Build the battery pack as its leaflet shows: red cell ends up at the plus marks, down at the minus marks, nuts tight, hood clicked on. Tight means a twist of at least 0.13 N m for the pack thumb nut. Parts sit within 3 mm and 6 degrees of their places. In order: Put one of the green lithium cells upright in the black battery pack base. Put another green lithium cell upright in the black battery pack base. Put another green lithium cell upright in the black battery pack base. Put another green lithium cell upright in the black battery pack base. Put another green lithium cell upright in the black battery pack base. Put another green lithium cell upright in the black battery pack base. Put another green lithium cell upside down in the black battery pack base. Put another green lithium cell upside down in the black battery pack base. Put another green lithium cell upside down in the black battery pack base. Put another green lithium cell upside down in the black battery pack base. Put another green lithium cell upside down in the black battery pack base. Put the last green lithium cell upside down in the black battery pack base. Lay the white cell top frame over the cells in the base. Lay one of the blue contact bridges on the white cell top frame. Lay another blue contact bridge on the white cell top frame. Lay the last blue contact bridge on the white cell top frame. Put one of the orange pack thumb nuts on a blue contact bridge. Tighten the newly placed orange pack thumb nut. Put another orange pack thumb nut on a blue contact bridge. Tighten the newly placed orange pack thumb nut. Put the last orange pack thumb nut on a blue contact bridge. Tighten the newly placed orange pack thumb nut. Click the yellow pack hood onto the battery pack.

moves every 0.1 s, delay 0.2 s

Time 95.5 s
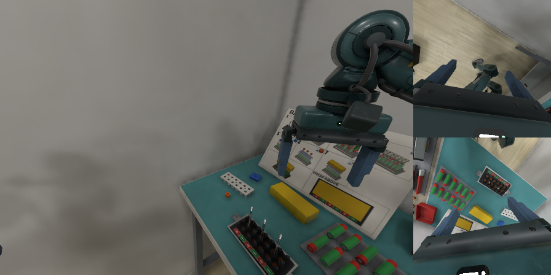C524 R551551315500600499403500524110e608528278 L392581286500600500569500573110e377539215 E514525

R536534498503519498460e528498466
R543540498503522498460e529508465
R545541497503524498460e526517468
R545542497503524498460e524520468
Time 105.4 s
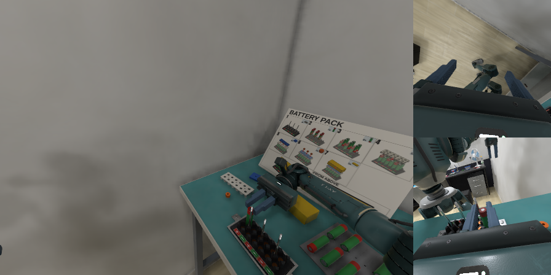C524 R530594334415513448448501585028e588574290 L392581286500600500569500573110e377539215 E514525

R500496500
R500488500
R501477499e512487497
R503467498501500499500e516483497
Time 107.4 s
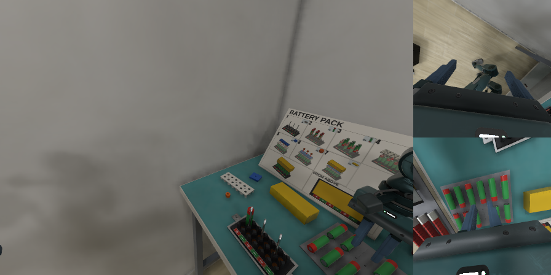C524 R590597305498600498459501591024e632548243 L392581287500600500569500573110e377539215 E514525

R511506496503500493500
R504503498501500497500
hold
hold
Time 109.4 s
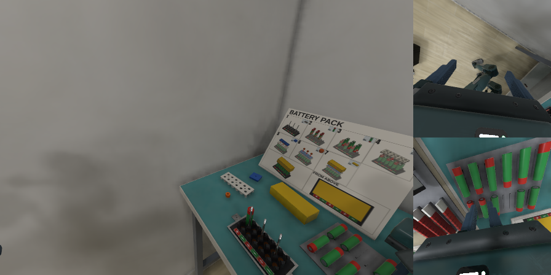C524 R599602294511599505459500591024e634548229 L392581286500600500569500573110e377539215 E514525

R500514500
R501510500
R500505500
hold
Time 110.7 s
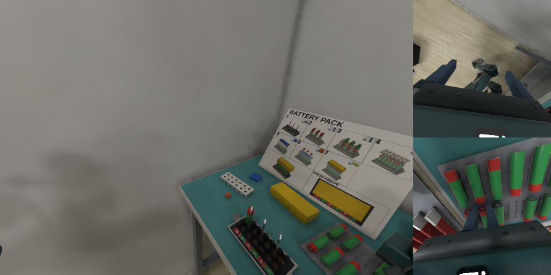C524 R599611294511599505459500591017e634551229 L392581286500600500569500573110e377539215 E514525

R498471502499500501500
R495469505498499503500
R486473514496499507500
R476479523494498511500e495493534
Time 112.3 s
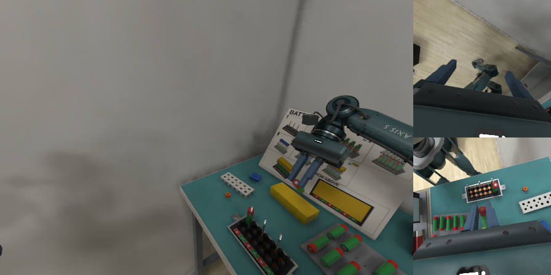C524 R556571336446577467448501585017e607545283 L392581286500600500569500573110e377539214 E514525

hold
hold
hold
R498500498499500502500
R495500497497500505500
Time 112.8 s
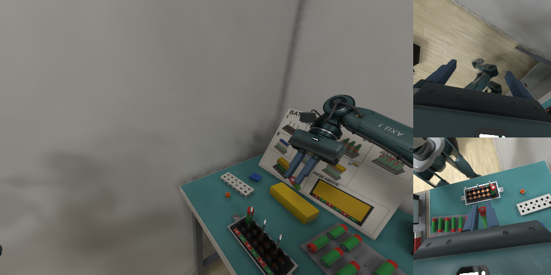C524 R555571337445576466448500585017e605545285 L392581286500600500569500573110e377539215 E514525

R490500494494500509500
R486499492491500512500
R483499490490500514500
R483499490490501516500
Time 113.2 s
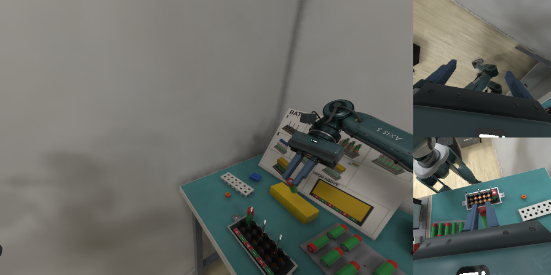C524 R552571335438569462448501585017e605547285 L392581286500600500569500573110e377539215 E514525

R483499490490501516500
R484499490489501516500e501517498
R483498490489500516500
R484498490490500516500
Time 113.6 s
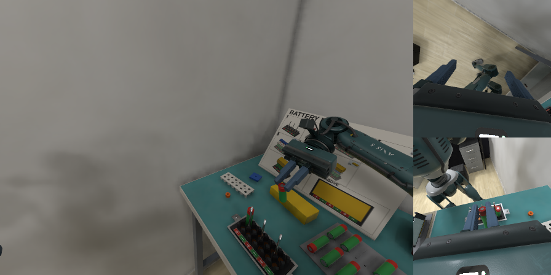C524 R544570330423543453449502586017e605557284 L392581286500600500569500573110e377539215 E514525

R485499491490500515500
R488499493491501513500
R491499495494501509500
R495501497497500505500
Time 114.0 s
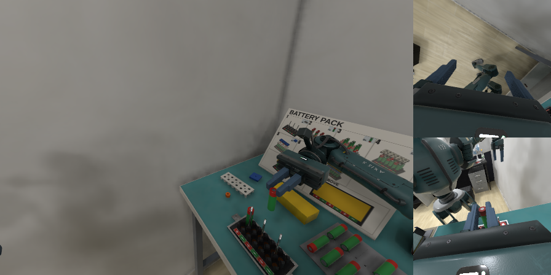C524 R537569326416518449448504586017e605565282 L392581286500600500569500573110e377539215 E514525

R498512499
R499523500
R500534500
R500538500
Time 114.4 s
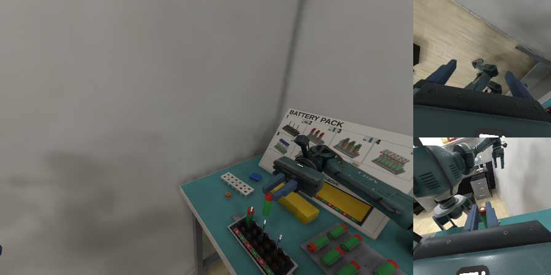C524 R536574325415513448448504586017e604569282 L392581286500600500569500573110e377539215 E514525

R500532500
R500521500
R500515500
R500513499
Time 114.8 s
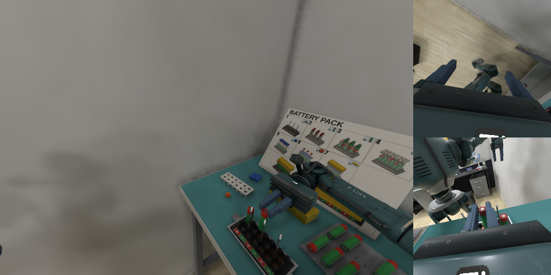C524 R536586325415512448448504586017e602574281 L392581286500600500569500573110e377539215 E514525

R500512499
R500511500
R500508500
R500505500
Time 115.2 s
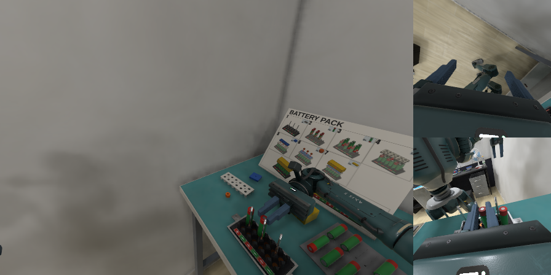C524 R536593325415513448448504586017e600577281 L392581286500600500569500573110e377539215 E514525

hold
hold
hold
R500500500500500500514
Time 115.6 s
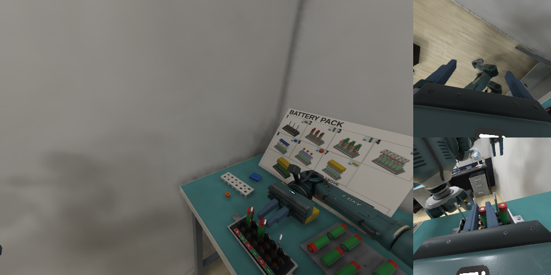C524 R536594325415513448448504586017e600577281 L392581286500600500569500573110e377539215 E514525

R500500500500500500508
hold
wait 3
R500495500
R500487500
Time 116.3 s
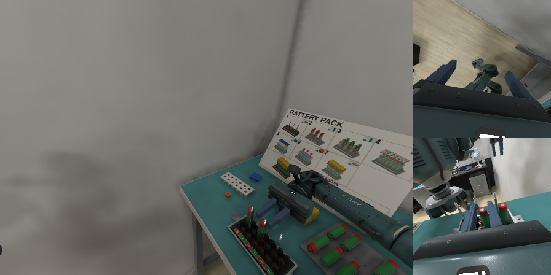C524 R536594325415513448448504586025e600577281 L392581286500600500569500573110e377539215 E514525

R501477500e507488500
R503467498501500498500
R510468493503500494500
R520478487506500489500
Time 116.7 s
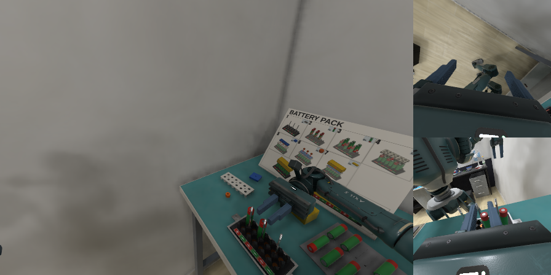C524 R536587325415513448448504586025e603573281 L392581286500600500569500573110e377539215 E514525

R531490481509501483500
R539495475513501477500
R544498471514501474500
R547498471514501473500e531469463
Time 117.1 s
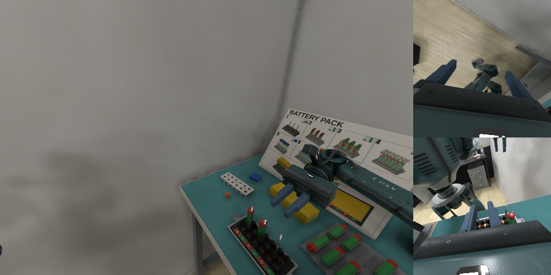C524 R546579318420535452450505587025e616563272 L392581286500600500569500573110e377539214 E514525

R547502472514501473500
R546508474514501474500
R545517475514501474500
R544524476514501473500
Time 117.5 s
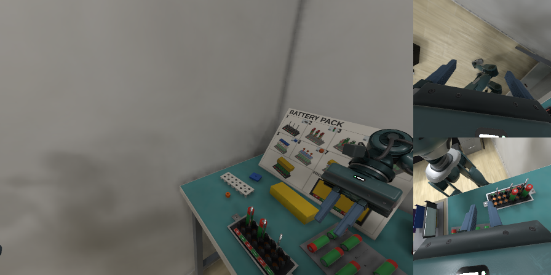C524 R566579306441573465454505589025e628552255 L392581286500600500569500573110e377539215 E514525

R544528477514501473500
R544529477514501473500
R543528477514501474500
R542526478514501475500
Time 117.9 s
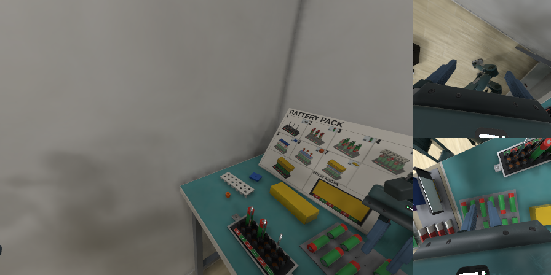C524 R583588297470594482457503590025e633550241 L392581286500600500569500573110e377539215 E514525

R534520483511501480500
R523512489507500487500
R512507494503500493500
R504503498501500497500
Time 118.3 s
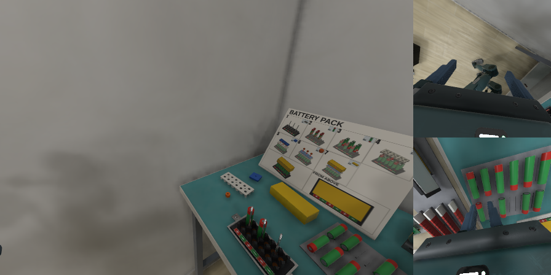C524 R601599288507600503459500591025e634550220 L392581287500600500569500573110e377539215 E514525

hold
hold
hold
hold
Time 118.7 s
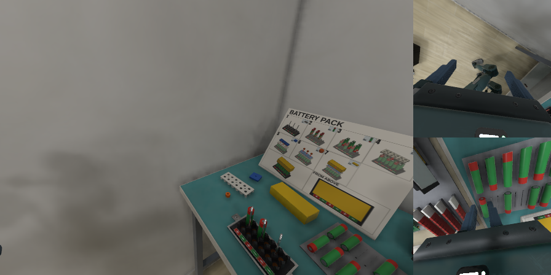C524 R603600287511599505459500591025e634549219 L392581286500600500569500573110e377539215 E514525

R500509500
R499518500
R499520499
R499518499
R500513500
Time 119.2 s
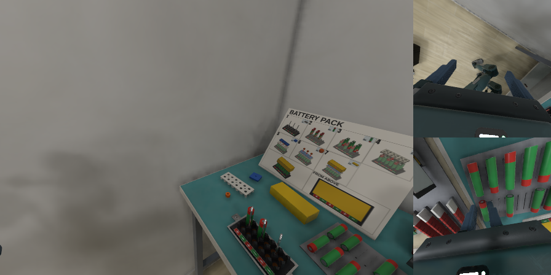C524 R603606286511599505459500591025e634550219 L392581286500600500569500573110e377539215 E514525

R500510500
R500505500
hold
hold
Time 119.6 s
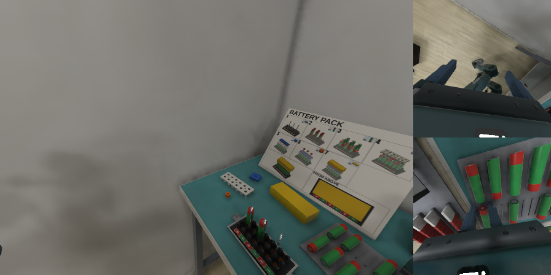C524 R603611286511599505459500591025e634551219 L392581286500600500569500573110e377539215 E514525

R500500500500500500484
hold
hold
hold
hold
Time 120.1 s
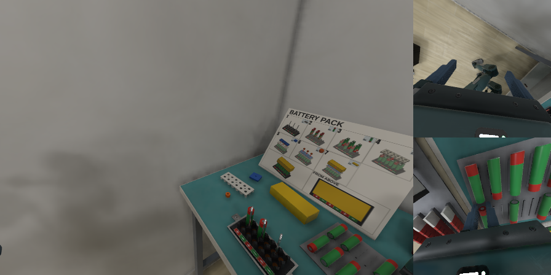C524 R603611286511599505459500591017e634551219 L392581286500600500569500573110e377539215 E514525

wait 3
R500488500
R499475501
R496468505499500502500
R490467510497500505500
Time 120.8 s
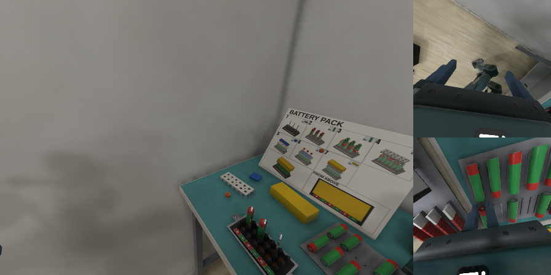C524 R603607286511599505459500591017e634551219 L392581286500600500569500573110e377539215 E514525

R479471520495499510500e501495534
R469475531492497515500
R461474539490496520500
R455471544488496523500
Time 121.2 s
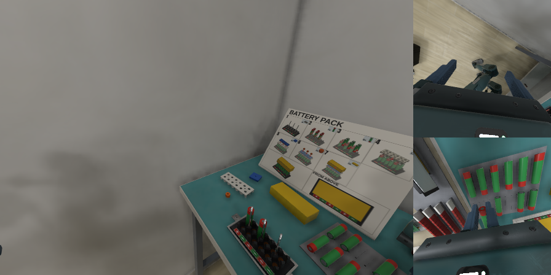C524 R594593295497600497457501590017e634549233 L392581287500600500569500573110e377539215 E514525

R453470545488497523500
R453469545489497523500
R456470544489497522500
R459471540490497521500
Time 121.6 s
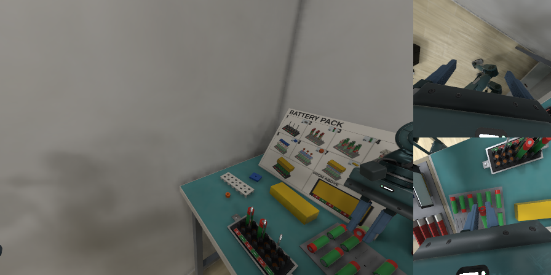C524 R575580314464591479452502588017e625549260 L392581286500600500569500573110e377539214 E514525

R471480529493498515500
R483488517496499509500
R493495508
R498498503500500501500
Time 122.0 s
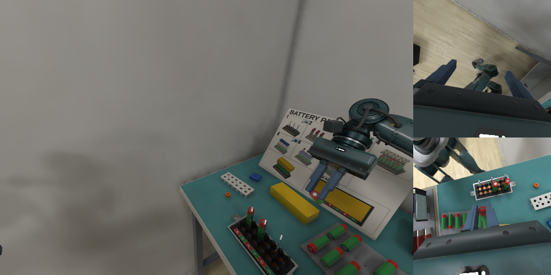C524 R561571327446577467448501586017e614549276 L392581286500600500569500573110e377539215 E514525

hold
hold
hold
R498501498499500502500
R495500496497500505500
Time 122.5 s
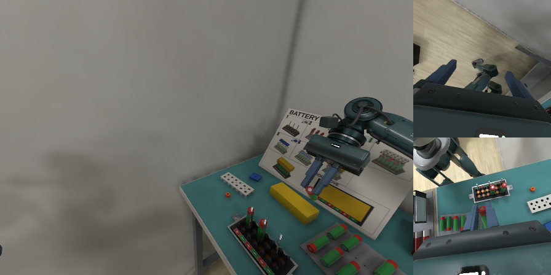C524 R561570327445577467448500586017e613549277 L392581286500600500569500573110e377539215 E514525

R490500494494500509500
R486500492492500513500
R484500490491500516500
R484499490491500516500e502515495
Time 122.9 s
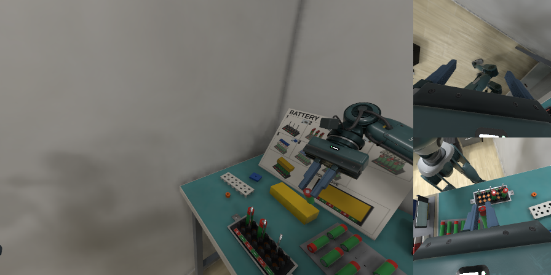C524 R557571325436566461448500586017e613553277 L392581286500600500569500573110e377539215 E514525

R483499490490500516500e501514496
R483499490490500516500
R484499490491500517500
R485499490491500517500
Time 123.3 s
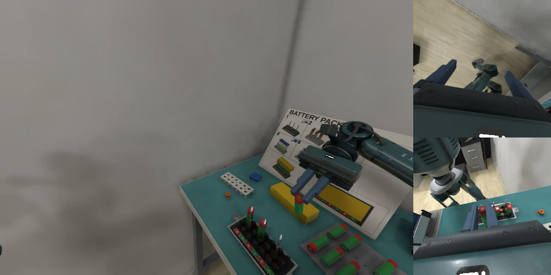C524 R550570320423543453448500586017e613560276 L392581286500600500569500573110e377539215 E514525

R486499491491500515500
R487498492492500513500
R491499495494500510500
R495502497497500506500
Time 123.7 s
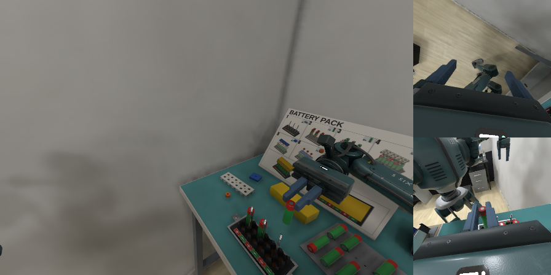C524 R543570317416518450449499586017e613568273 L392581286500600500569500573110e377539215 E514525

R497511499499500503500
R499522499
R500533500
R500538500
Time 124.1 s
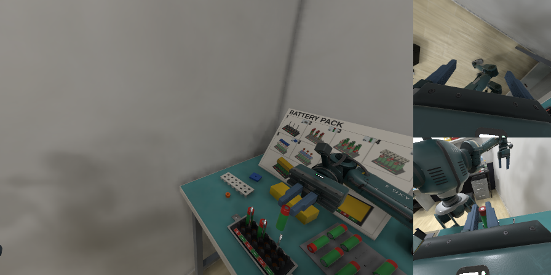C524 R542573316415512449449499586017e612571273 L392581287500600500569500573110e377539215 E514525

R500532500
R500522500
R500515500
R500513500
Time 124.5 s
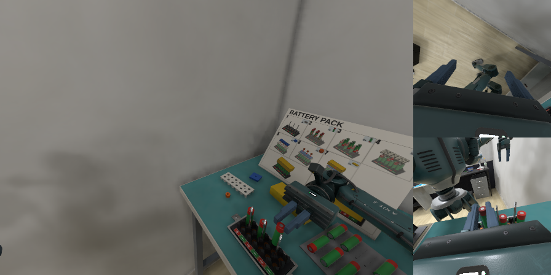C524 R542587316415512449449499586017e610577272 L392581286500600500569500573110e377539215 E514525

R500512500
R500511500
R500508500
R500505500
